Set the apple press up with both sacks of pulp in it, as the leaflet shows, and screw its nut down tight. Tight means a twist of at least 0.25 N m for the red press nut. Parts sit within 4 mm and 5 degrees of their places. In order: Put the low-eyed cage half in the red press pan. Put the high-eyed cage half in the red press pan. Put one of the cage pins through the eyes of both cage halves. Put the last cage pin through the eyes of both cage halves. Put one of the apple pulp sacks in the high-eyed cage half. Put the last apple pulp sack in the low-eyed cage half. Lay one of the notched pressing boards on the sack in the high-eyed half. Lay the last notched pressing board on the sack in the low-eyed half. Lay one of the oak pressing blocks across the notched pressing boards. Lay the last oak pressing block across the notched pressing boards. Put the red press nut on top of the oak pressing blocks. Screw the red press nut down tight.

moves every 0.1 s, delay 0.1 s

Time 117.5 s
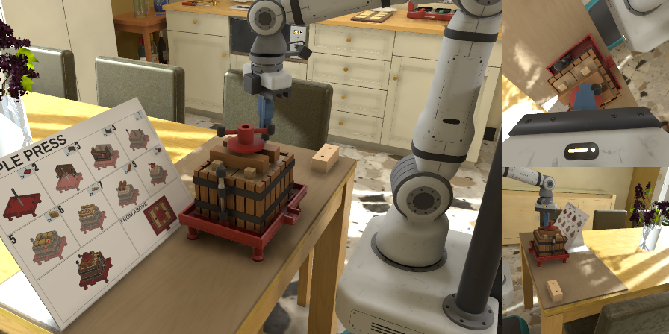C528 R508601474499600500554501416000e597526457

R474501460
R459501476
R452501497
R456502522
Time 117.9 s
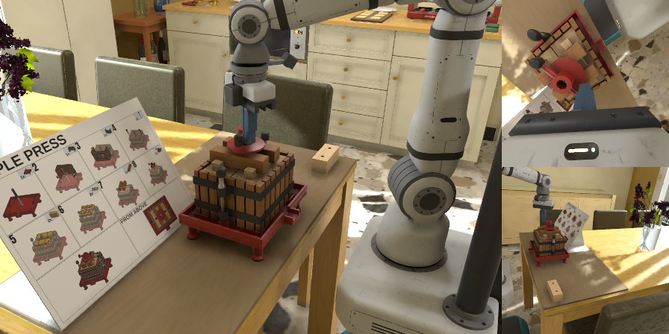C528 R499601460500600501554501416000e590525459

R471501539
R492501548
R515501546
R535500534
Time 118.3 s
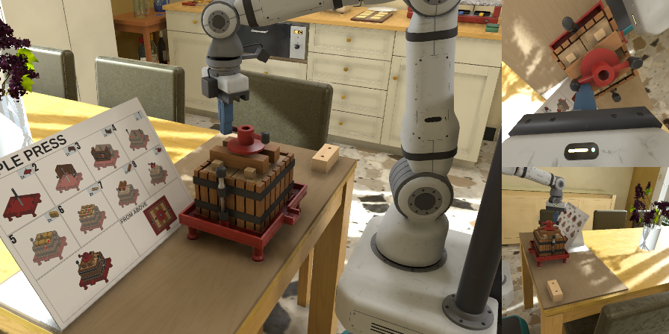C528 R488601476501600500554499416000e577526461

R546501514
R548500490
R538500471
R519500456
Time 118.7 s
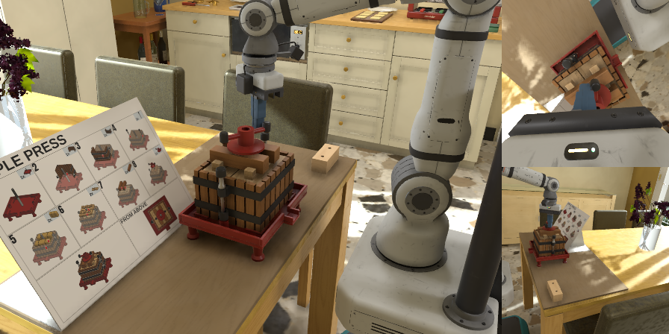C528 R505602479499600500554500416000e592526458

R497501451
R474501459
R462501472
R462501488
